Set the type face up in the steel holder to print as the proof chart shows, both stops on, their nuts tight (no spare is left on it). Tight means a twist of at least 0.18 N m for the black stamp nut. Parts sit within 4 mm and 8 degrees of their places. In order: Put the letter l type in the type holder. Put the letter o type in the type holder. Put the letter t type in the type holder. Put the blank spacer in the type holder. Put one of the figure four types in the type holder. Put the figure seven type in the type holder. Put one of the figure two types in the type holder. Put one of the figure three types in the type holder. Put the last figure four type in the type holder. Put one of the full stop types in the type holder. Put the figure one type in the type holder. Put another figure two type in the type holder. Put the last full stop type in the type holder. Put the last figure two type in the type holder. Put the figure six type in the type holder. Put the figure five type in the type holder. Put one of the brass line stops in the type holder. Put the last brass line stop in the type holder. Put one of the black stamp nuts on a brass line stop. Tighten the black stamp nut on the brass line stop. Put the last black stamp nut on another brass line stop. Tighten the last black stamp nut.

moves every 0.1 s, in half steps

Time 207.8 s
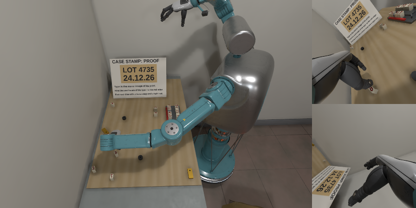C546 R522585487471589535404471497096t515488623i521606624m504606625e599580523 L443706371500600500523500403021t515479624i516428626m506456574e514651352

L453520473500422500500
L467532481500444500500
L480542490500466500500
L491536497501482502500
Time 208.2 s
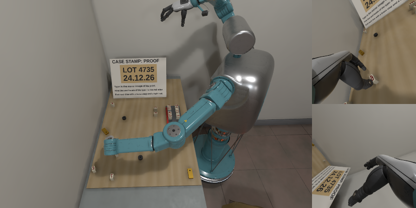C546 R522585487471589535404471497096t515488623i521606624m504606625e599579523 L437713367501600500555500416021t515479624i516428626m506456574e517651349

L496522499
hold
L501504502
L501502502
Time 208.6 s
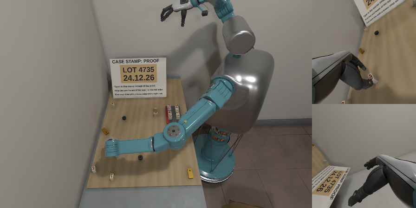C546 R522585487471589535404471497096t515488623i521606624m504606625e599579523 L437714367500600500556500417021t515479624i516428626m506456574e517652349

hold
hold
L502510499499502498500
L502520499
L502526499
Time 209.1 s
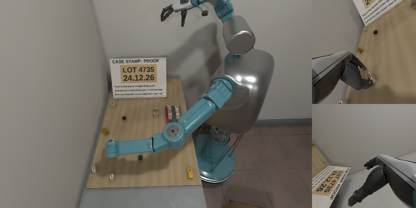C546 R522585487471589535404471497096t515488623i521606624m504606625e599579523 L437717367501600500556500417021t515479624i516428626m506456574e516654350

L501526497t500497500i500504500
L500520500t500495500i500506500
L500514500t500495500i500506500
Lt500495500i500506500
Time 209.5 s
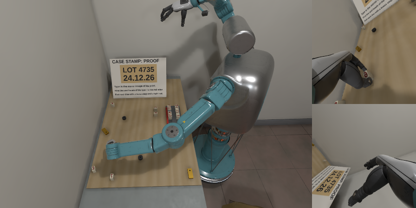C546 R522585487471589535404471497096t515488623i521606624m504606625e599579523 L437721367501600500556500417014t516474624i516434626m506456574e516656351

L500504500t500496500i500506500
Lt500496500i500506500
Lt500498499i500504498
Lt500495499i501506498m500500498
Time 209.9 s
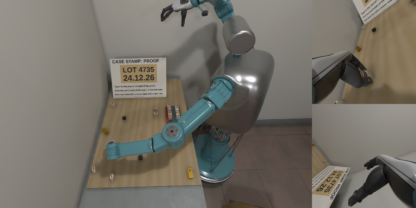C546 R522585487471589535404471497096t515488623i521606624m504606625e599579523 L437721367501600500556500417011t515473625i515437626m506456574e516656352

Lm500500497
Lt500493499i501506499m500500497
L500494500m500500497
L500484500
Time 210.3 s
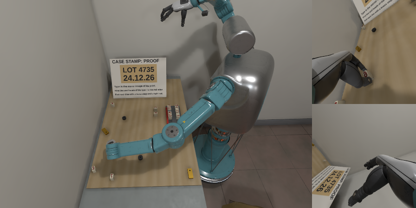C546 R522585487471589535404471497096t515488623i521606624m504606625e599579523 L437720367501600500556500417010t515472625i516437626m506456570e516656351

L500466500m500500497
L501446504500502500500
L507434523500512500500
L517430551497526499500
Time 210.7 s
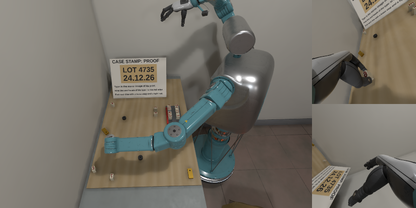C546 R522585487471589535404471497096t515488623i521606624m504606625e599579523 L438709370501600500551499414010t515472625i516437626m507456568e517651348

L526444582496542495500
L535466608496556493500
L539486620496562495500
L537496616494560496500m500500499e467516548
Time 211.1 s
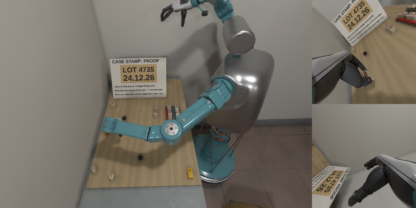C546 R521585487471589535404471497096t515488623i521606624m504606625e599579523 L446703392503600495513495401010t515472625i516437626m507456568e513652353

L533498603494554496500
L528498586497544497500
L523500564497532499500
L515500541497522499500
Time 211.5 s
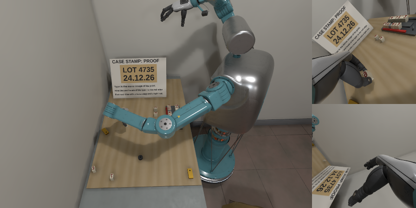C546 R522585487471589535404471497096t515488623i521606624m504606625e599580523 L451702408502600491484491402010t515472625i516437626m507456567e508654362

L510500524499514498500
hold
hold
hold
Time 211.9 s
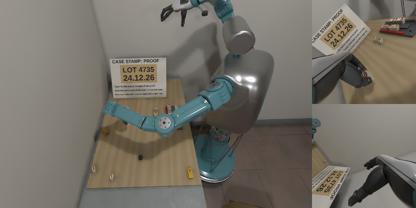C546 R522585487471589535404471497096t515488623i521606624m504606625e599580523 L452702410503600491480491402010t515472625i516437626m507456567e507655365

B500500502
B500500507
B500499514
B500498521
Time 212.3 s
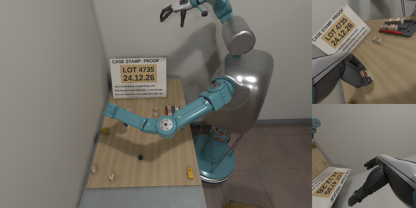C546 R520585484470589534405471494096t515488623i521606624m504606625e598580523 L453702405503600491483491402010t515472625i516437626m507456567e509655362

B499498527
B499497534
B500496541
B500496547
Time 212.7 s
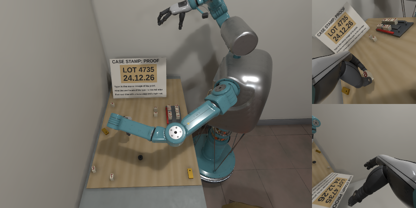C546 R517585473467589531406471483096t515488623i521606624m504606625e590580521 L459702388504600491494491401010t515472625i516437626m507456567e518655352

B500496553
B500496558
B500495563
B499494568
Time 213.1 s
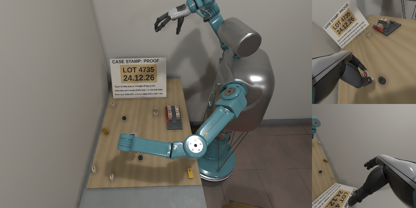C546 R513585455462589524411471466096t515488623i521606624m504606625e577580515 L472702360505600492512492401010t515472625i516437626m507456567e535655337

B499494572
L500500500 B500494575
Lt501494498i500506498 B500494577
B500493580
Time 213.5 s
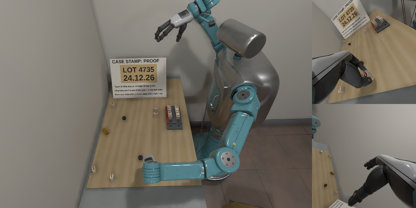C546 R513585431457589514421471446096t515488623i521606624m504606625e562580505 L495703329507600494535492407010t515472624i515437626m507456567e562655322

B500493581
B499493582
B499493583
B500493583
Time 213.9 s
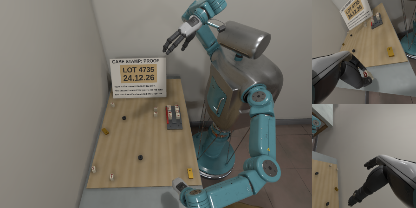C546 R520585407455589503437471428096t515488623i521606624m504606625e548580490 L528702303508600496558492419010t515472624i515437626m507456567e595655313

B500494582
B500494580
B500494578
B500494575
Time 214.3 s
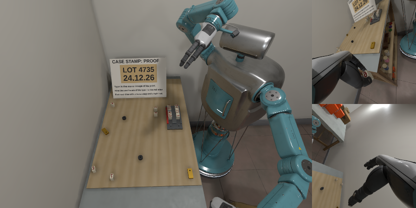C546 R532585385456589492456471415096t515488623i521606624m504606625e539580472 L565702287509600498576492435010t515472624i515437626m507456567e628655312

B499494572
B499494568
B500494564
B500495559
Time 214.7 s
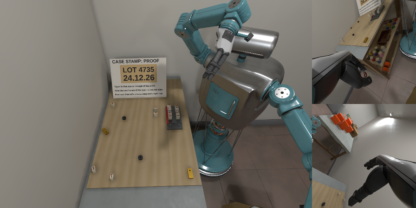C546 R546585370458589483475471408096t515488623i521606624m504606625e535580456 L598702280509600500587492452010t516472624i515437626m507456567e655655318

B500496554
B500496548
B499497542
B499497535
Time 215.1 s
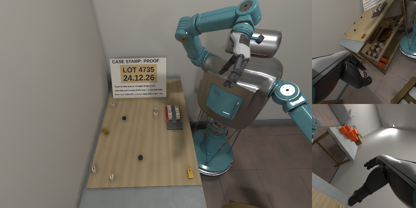C546 R557585361461589477488471405096t515488623i521606624m504606625e534580444 L622702280509600501593492465010t516472624i515437626m507456567e674655326

B500498528
B500498522
B500499515
B500499508
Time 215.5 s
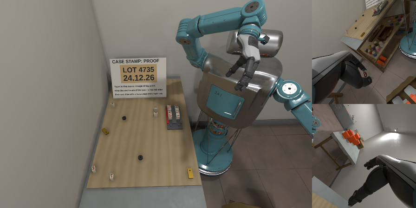C546 R562585357462589475494471405096t515488623i521606624m504606625e534580439 L632702281509600502595492470010t516472624i515437626m507456567e682655331

hold
hold
hold
hold
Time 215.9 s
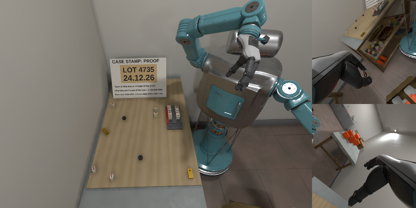C546 R562585357462589475494471405096t515488623i521606624m504606625e534580438 L632702281510600502595491471010t516472624i515437626m507456567e682655331

L496498508
L488496516
L480494530
L470492545
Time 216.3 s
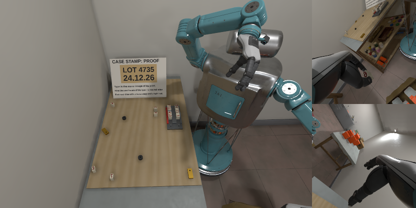C546 R562585357462589475494471405096t515488623i521606624m504606625e534580438 L629702285510600502595491471010t516472624i515437626m507456567e684655332

L456488567500498500500
L442484586
L431482600500498500500
L426482608
